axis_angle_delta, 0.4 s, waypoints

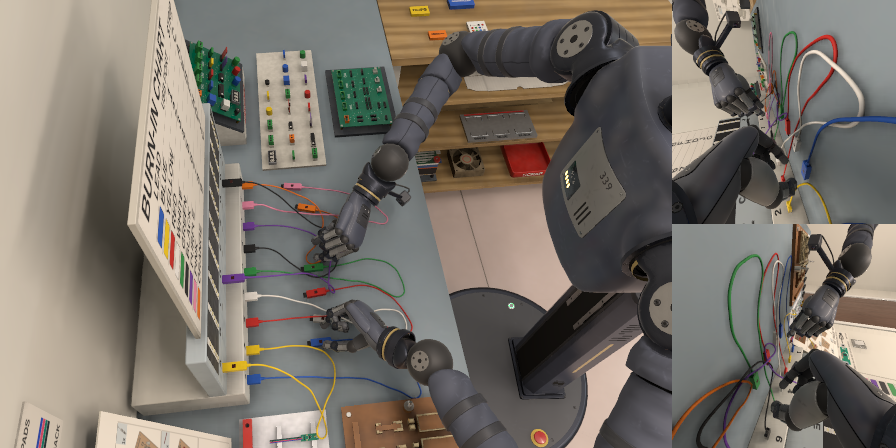R 517 -74 60, 82 9 -57, -9 100 3, 9, tips 15 30 124, 15 64 125, 6 43 74, -10 40 66, -22 39 60. L 500 99 38, 82 6 -57, -9 100 -3, 11, tips 15 -28 124, 15 -66 126, 6 -43 74, -10 -40 66, -22 -39 60. Base. Camera 512 449 992, -3 -53 -85, -100 2 2

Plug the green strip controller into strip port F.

right position: 1.3 1.2 -3.5; rotation: -0.14 0.08 0.99 0.7; gripper: 0.0; thumb: 0.1 0.8 -0.2; index: 0.1 -0.9 -0.2; middle: 0.0 0.0 -0.1; ring: 0.0 0.0 -0.1; little: 0.1 0.0 -0.2
left position: 0.5 0.1 -2.3; rotation: -0.17 -0.08 0.98 0.4; gripper: 1.1; thumb: 0.0 0.0 0.0; index: 0.0 0.0 0.0; middle: 0.0 0.0 0.0; ring: 0.0 0.0 0.0; little: 0.0 0.0 0.0
base: 0.0 0.0 0.0
